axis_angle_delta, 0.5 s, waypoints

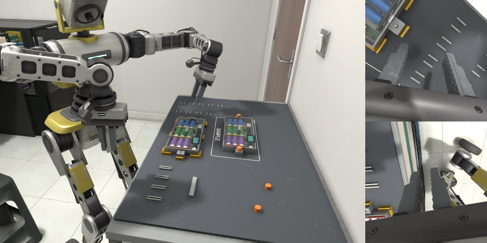R 400 -179 120, 0 0 -100, -77 -64 0, 15. L 319 311 96, -18 -25 -95, -83 56 1, 49. Base. Camera 961 -523 516, -58 68 -45, 76 65 1

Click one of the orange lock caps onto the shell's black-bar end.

right position: 0.0 0.1 0.0; rotation: 0.38 -0.92 0.00 0.1
left position: 0.0 -0.1 0.0; rotation: -0.41 -0.49 -0.76 0.3
base: 0.0 0.0 17.5
